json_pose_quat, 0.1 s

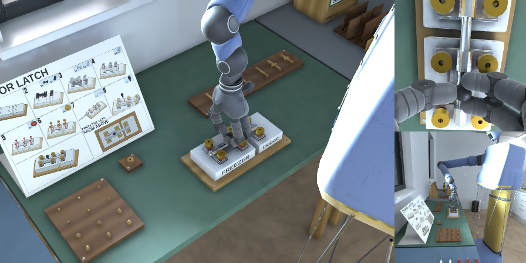R 489 -149 78, -2 1 -100, -94 35 2, 3, tips 0 -15 158, 15 11 160, -15 11 160. Base. Camera 48 766 1111, 36 -61 -71, -86 -52 1
{"arm": {"position": [0.489, -0.149, 0.078], "rotation": [0.006, 0.571, -0.821, -0.011], "gripper": 0.003, "thumb": [0.000, -0.015, 0.158], "index": [0.015, 0.011, 0.160], "middle": [-0.015, 0.011, 0.160]}, "base": [0.000, 0.000, 0.000]}

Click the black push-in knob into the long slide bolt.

{"arm": {"rotation": [0.006, 0.572, -0.820, -0.010], "gripper": 0.002, "index": [0.015, 0.012, 0.160], "middle": [-0.015, 0.013, 0.161]}}
